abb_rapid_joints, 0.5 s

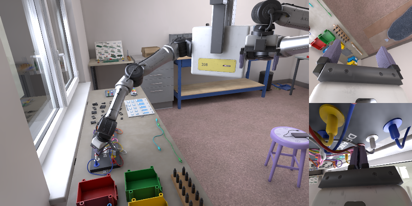R joints 73 26 -119 39 78 -64 115, 652 -429 51, 3 -48 -88, 100 5 0, 3. L joints 107 51 -83 117 109 -103 69, 431 220 482, 0 0 -100, 0 100 0, 94. Torso joints 355. Base. Camera 1225 250 634, -80 -47 -37, -49 87 -4
T_ROB_R: MoveAbsJ [73.0,25.6,-118.6,39.1,77.8,-64.1,114.7], vmax, fine, tool0;
T_ROB_R: g_MoveTo 3.2;
T_ROB_L: MoveAbsJ [106.7,50.7,-82.7,116.8,109.0,-102.9,69.0], vmax, fine, tool0;
T_ROB_L: g_MoveTo 94.0;
Set_torso [354.9];
Set_base [0.0,0.0,0.0];

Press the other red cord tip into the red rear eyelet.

T_ROB_R: MoveAbsJ [72.8,26.0,-117.5,38.3,78.6,-63.7,112.6], vmax, fine, tool0;
T_ROB_R: g_MoveTo 26.2;
T_ROB_L: MoveAbsJ [106.8,50.6,-82.7,116.7,109.1,-102.9,69.0], vmax, fine, tool0;
Set_base [-0.1,-0.1,0.0];
